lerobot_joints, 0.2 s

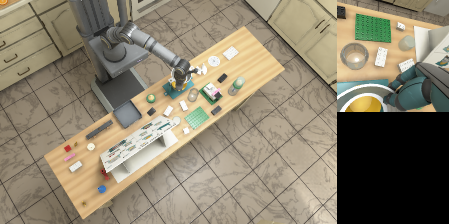R joints -12 32 11 68 -10 79 69, 511 170 152, -39 38 -84, 57 -61 -54, 0, tips 12 36 104, 17 44 105, 1 44 105. Torso joints 526. Base. Camera 924 -331 1500, -22 24 -95, 59 80 7
{"j1.pos": -11.6, "j2.pos": 32.4, "j3.pos": 10.9, "j4.pos": 68.4, "j5.pos": -10.1, "j6.pos": 79.2, "j7.pos": 68.9, "grip.pos": 0, "thumb_x.pos": 11.6, "thumb_y.pos": 36.2, "thumb_z.pos": 104.1, "index_x.pos": 17.4, "index_y.pos": 44.1, "index_z.pos": 104.8, "middle_x.pos": 1.0, "middle_y.pos": 43.9, "middle_z.pos": 104.7, "t1.pos": 525.9, "forward.pos": 0.0, "left.pos": 0.0, "turn_left.pos": 0.0}

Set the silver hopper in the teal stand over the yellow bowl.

{"j1.pos": -11.8, "j2.pos": 32.9, "j3.pos": 11.2, "j4.pos": 71.7, "j5.pos": -10.2, "j6.pos": 75.2, "j7.pos": 67.9, "grip.pos": 0, "thumb_x.pos": 18.6, "thumb_y.pos": 68.2, "thumb_z.pos": 85.1, "index_x.pos": 15.7, "index_y.pos": 24.2, "index_z.pos": 93.4, "middle_x.pos": 4.6, "middle_y.pos": 33.4, "middle_z.pos": 99.0, "t1.pos": 526.0, "forward.pos": 0.1, "left.pos": 0.0, "turn_left.pos": 0.0}
